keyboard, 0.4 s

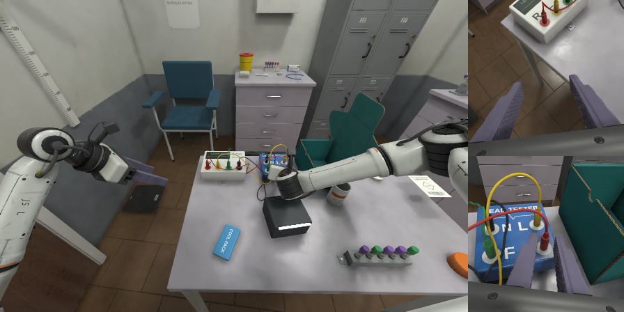R 222 490 501, 29 53 80, 94 0 -34, 24. L -248 396 372, 38 81 45, 77 0 -64, 70. Base. Camera 559, 0 65 76, 100 0 0

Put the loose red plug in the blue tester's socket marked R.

R> a16 r63 s45 k6 j2 z40
